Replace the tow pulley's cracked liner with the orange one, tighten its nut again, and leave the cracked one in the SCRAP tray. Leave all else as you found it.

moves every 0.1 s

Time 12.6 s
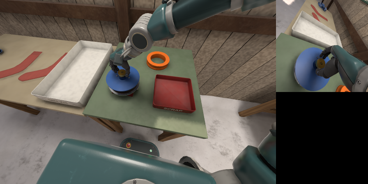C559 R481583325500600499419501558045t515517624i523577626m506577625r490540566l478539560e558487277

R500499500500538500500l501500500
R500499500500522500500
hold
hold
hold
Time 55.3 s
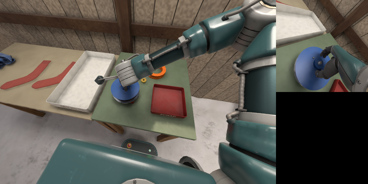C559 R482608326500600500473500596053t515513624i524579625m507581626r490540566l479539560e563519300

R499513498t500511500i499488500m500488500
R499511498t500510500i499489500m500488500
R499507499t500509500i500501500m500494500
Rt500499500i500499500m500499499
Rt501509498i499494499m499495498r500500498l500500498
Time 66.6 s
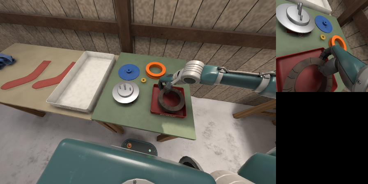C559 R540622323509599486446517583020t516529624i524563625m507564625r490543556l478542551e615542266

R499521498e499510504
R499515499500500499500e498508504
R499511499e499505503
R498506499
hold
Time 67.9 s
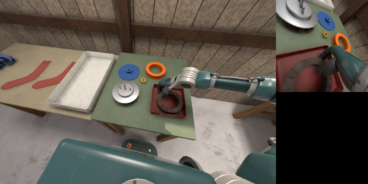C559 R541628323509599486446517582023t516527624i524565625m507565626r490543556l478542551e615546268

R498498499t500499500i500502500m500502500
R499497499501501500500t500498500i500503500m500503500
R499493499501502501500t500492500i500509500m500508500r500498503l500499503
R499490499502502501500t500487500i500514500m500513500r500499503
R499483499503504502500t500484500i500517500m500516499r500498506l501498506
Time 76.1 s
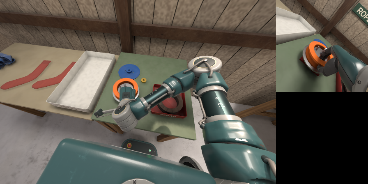C559 R484617310497595531493469595021t516528624i524563626m507564625r490543556l478542551e560564307

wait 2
R500503500500500499500t502520493i499488496m498489495
Rt501507499i500496499m499496499
R500502499500499499500t500499500i500501500m500501500
R500501499t500499500i499501500
Rt500499500i499502500m501502500
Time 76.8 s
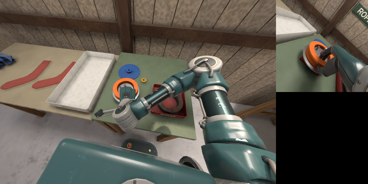C559 R484618310497595531492469595025t516526624i524565626m507566625r490543556l478542551e560564307

R499499499500500500500t500498500i500502500m500502500
R499495499t500495500i500507500m500505500r500499501l500499501e500493501
R499491499499500500500t500489500i500511500m500511500r500497503
R499486499t500486500i500514499m500515500r500498506l501498505
R499481501498500500500t500484500i500516499m499517500l501499503
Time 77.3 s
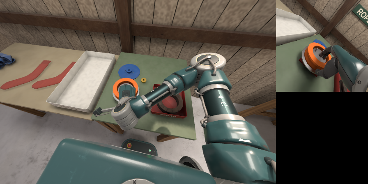C559 R484614310497595530492470595047t515516624i523577626m507577625r490540559l478540553e560561307

R499475507497500500500i500512500m499512500r500500503l501499505
R499472515496500500500i500507500r500500502l500499504
R499477532496500499500r500500502l500499504e516482496
R499486548495500499500r500500502l500500502e518484495
R499493558495500500500r500500502e516489495
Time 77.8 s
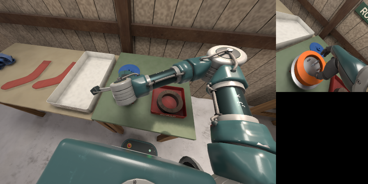C559 R484603325499597522492478597070t515504624i524589625m506589625r490540564l478539559e567553306

R499497562495500500500r500500502e511495497
R499498563495500500500e504498499
R499500563495500500500e497500502
R499500563495500500500e491500504
R499501563495500500500e485502505
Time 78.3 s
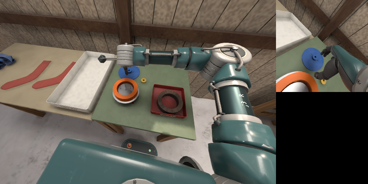C559 R483603354499599513492487599070t515504624i524589625m506589625r490540566l478539559e568552306

R499509558495500500500e480505506
R498519550495500500500
R498533535496500499500
R499543521496501499500
R499543508497501499500
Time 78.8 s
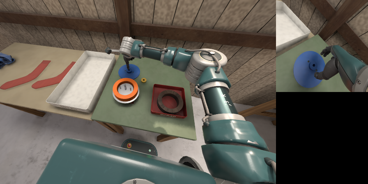C559 R483617377500600502493498600070t515504624i524589625m506589625r490540566l478539559e558558308

R499535502498500500500
R499524499498500500500e495512499
R500516499e497506499
R500509499
R499505498
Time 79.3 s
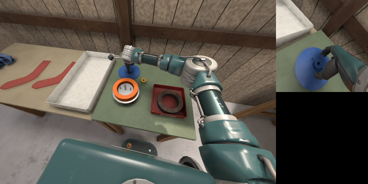C559 R483627377500600500493500600070t515504624i524589625m506589625r490540566l478539559e555564308

hold
R499500499
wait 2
R500502499t500507500i500494500m500494500
R500505499t500513500i500489500m500489500
R500509499t500513500i500488500m500488500
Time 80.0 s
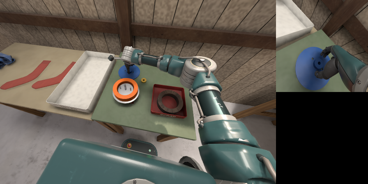C559 R483628377500600500493500600058t515511624i524583625m506583625r490540566l478539559e555565308

R499512499t500511500i500488500m500488500
R499510499t500510500i500488500m500488500
R499506499t499509500i500495500m500495500
Rt500499500i500500499m500500499
Rt501510498i499496499m500496498r500500498l501500499
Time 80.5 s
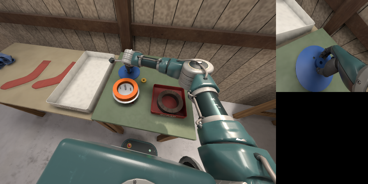C559 R483632377500600500493500600036t515521625i524572626m506572626r490540566l478539559e554567307

Rt502520494i499489497m500490496r500500497l501500497
Rt503525492i499487497m499488496r500500497
Rr500500497l501500497
R499498499t502526492i498485496m500487496r500500497
R499497499r500500497l500500498
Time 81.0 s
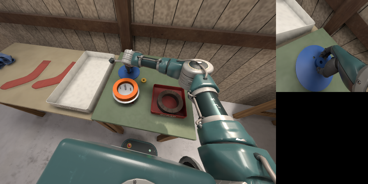C559 R483632377500600500493500600032t516524624i524571625m505570624r490540561l479539556e554567307

R499494499m500488497r500500497l500500498
R500490499
R500483499r500501498l500501498
R500477499500499500500
R499467499e501482503
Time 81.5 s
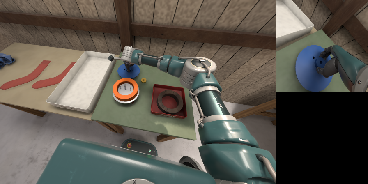C559 R483628377500600500493500600032t515523624i524571625m505569625r490540558l479540553e555565307

R499459499r500501498l500501499e503477502
R499450495e505474501
R500446490e508471500
R499450477500499500500r499502499l500501499
R498461464
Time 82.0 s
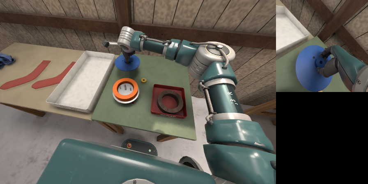C559 R483603372500600500492500600032t515523624i524571625m505569625r490542556l478541551e559551308

R498477450
R498491440e518493495
R498499435499499500500e517496495
R498500436e512496496
R498501442e506499498
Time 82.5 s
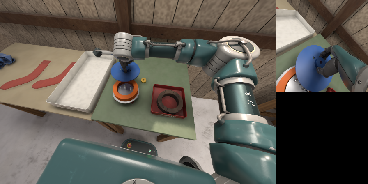C559 R482597347500600501490499600032t515523624i524571625m505569625r490543556l478542551e568547305

R497502450e504498499
R498505461
R498508471499499499500
R498507483
R498508491
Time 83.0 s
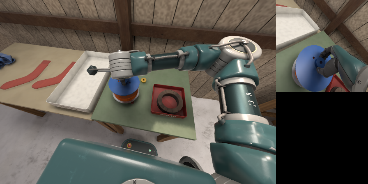C559 R482600326500600500489500599032t515523624i524570625m505569625r490543556l478542551e568547305

R499506497
R499503498
R499500499
hold
hold
R500499500
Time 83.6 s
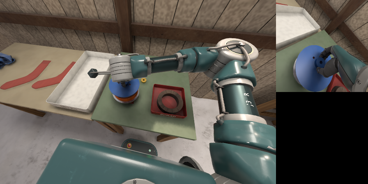C559 R482602325500600500489500599032t515523624i524570625m505569625r490543556l478542551e568548305

R501499500500501500500
R501500500500502500500
R500501500
R499502500
R499503499
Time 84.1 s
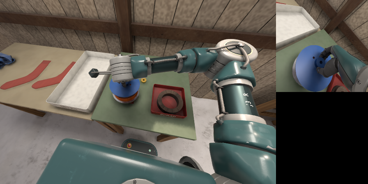C559 R483603326500600500491500600032t515523624i524571625m505569625r490543556l478542551e568549305

R499504499
R499505499
R499504499
R499504499
R499504499t503527492i497484496m501488496
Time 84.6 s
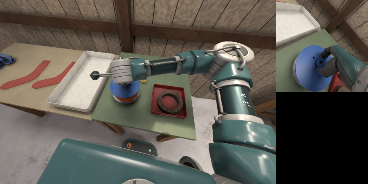C559 R483606326500600500491500600032t515523624i524571625m505569625r490543556l478542551e568551306

R500505499
R500505499
R499505499
R499505499
R499504499
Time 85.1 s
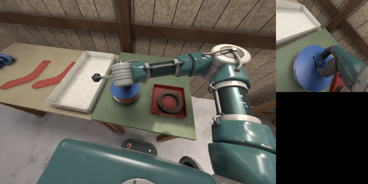C559 R483609325500600500491500600032t516523624i523570625m506569625r490543556l478542551e568553306

R499504499
R499504499
R500504499
R500504499
R500504499
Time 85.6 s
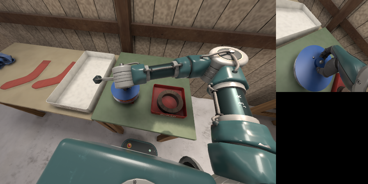C559 R483611325500600500491500600032t516523624i523570625m506569625r490543556l478542551e568554306

R499504499
R499504499
R499499500500500500500
hold
hold
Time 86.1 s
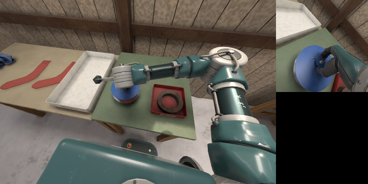C559 R483611326500600500491500600032t516523624i523570625m506569625r490543556l478542551e568555306

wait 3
Rt502526492i498486497m500490497
R500500498t501513497i499493498m500495498
R500499498t500499500i500500499m500499500
R499496499500498500500i500501500m500501500
R499491499500496500500t500499500i500501500m500501500
R500486499500494500500t500499500i500502500m500502500
R502483499500492500500t500497500i500503500m500503500
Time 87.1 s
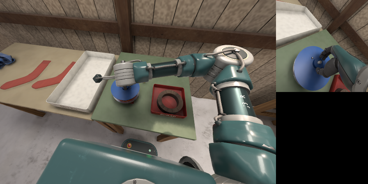C559 R483607326500600500485500599037t516520624i523573625m506572625r490543556l478542551e570553305

R511481498500487500500t500492500i500509500m500509500r500499502l500499501
R524483497500482500500t499487500i500513500m500514500r500498506l501498505
R539488496500478500500t499488500i500512500m500513500r500499504l501498504
R551494495500476500500m500508500r501497504l501499506e565497458
R559498494500474500500r501498504e568496446
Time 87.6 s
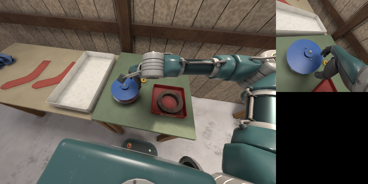C559 R498601324500600500455500590066t515506624i523587625m507587625r490541561l479540556e592549293

R562500494500473499500l500499504
R562500494501473499500r500500502l500500502
R561500494500473500500r499501501l500500501
R556508495500472500500r499501501
R549517496500470499500r500501501
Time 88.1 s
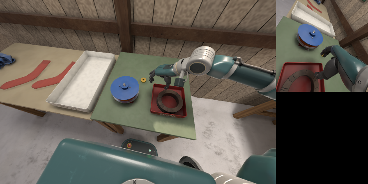C559 R531603322499600500416500555068t515505624i523588625m507588625r490540565l478539560e617550264

R535532497501469499500r500500501e510516479
R522545498500470499500r500500501e502519495
R510548499500475499500e496519507
R502540499500481499500
R499528499501487499500
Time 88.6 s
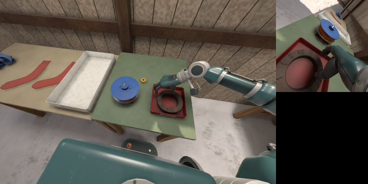C559 R540623321500600499401500514068t515505624i523588625m507588625r490540566l478539560e618559261

R499518498501491500500
R499511499500494500500
R499505500
R499502500
hold
hold
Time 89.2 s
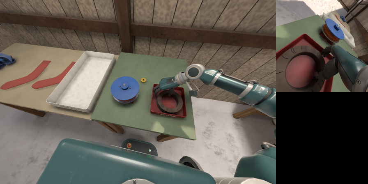C559 R540628321500600500400500507068t515505624i523588625m507588625r490540566l478539560e617563263

R501499498
R504497496
R513494490
R524492484
R536493478
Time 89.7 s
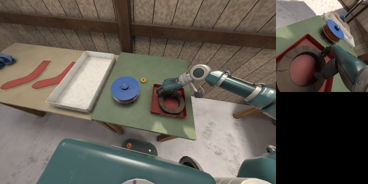C559 R545626318500600500400500508069t515505624i523590625m507588625r490540566l478539560e620562257

R543497474
R539502476i501497501
R530505480
R520506487i500497500e504495482
R514505492
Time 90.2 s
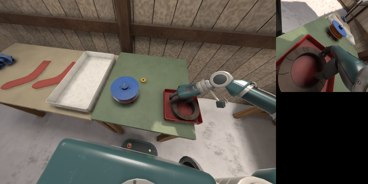C559 R563627308499600500400499508069t515505624i524589626m507588625r490540566l478539560e625560240

R507503495500500499500i500497500
R503502497
R500501498
Ri500497500
hold
hold
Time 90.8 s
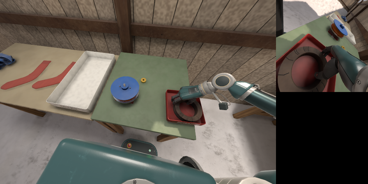C559 R565628307500600500400500508069t515505624i524589625m507588625r490540566l478539560e625559238

R501499498i500497500
R505497495
R512494489
R521492482
R531493475i500497501
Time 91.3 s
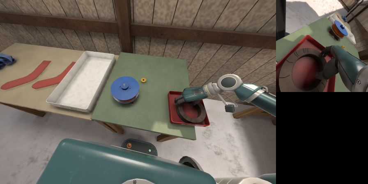C559 R570626303500600500400500508068t515505624i524588625m507588625r490540566l478539560e626558232

R537496470
R534501472
R527505478i500499500
R517507485i500502499
R509506491i500503499m500502500
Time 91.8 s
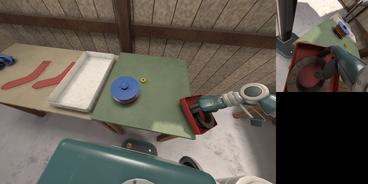C559 R586627291499600500400499508067t515505624i524586626m506587625r490540566l478539560e626555217

R504504495
R502502497i500501500
hold
R498500498
R497500499500499499500
